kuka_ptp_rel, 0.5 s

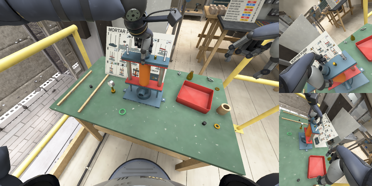R joints 120 82 -77 121 109 -87 16, 387 -304 1075, 0 2 -100, 87 49 1, 48, tips 15 3 124, 15 88 122, 6 44 74, -10 40 66, -22 39 60. L joints 122 19 -101 100 87 -69 66, 526 -25 1019, 0 1 -100, -95 30 0, 53, tips 16 -13 124, 24 -81 125, 7 -81 125, -10 -43 56, -22 -42 51. Torso joints 556. Base. Camera 127 0 1262, 64 0 -77, 0 -100 0

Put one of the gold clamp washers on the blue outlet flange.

R: PTP_REL {A1 -11.64, A2 5.84, A3 -7.37, A4 -1.26, A5 -20.40, A6 11.81, A7 15.69}
R: GRIP(24.6)
R: SET_thumb({thumb_x 1.6, thumb_y 12.5, thumb_z -13.9})
R: SET_index({index_x 0.9, index_y -13.1, index_z -11.5})
L: PTP_REL {A1 2.27, A2 -0.49, A3 3.19, A4 -4.09, A5 4.08, A6 -3.52, A7 -4.25}
L: GRIP(71.6)
L: SET_thumb({thumb_x 0.0, thumb_y 10.8, thumb_z 0.0})
L: SET_index({index_x 0.3, index_y -9.8, index_z -0.2})
L: SET_middle({middle_x 0.2, middle_y -9.8, middle_z 0.0})
L: SET_ring({ring_x 0.1, ring_y 1.8, ring_z 4.0})
L: SET_little({little_x -0.4, little_y 1.0, little_z 2.9})
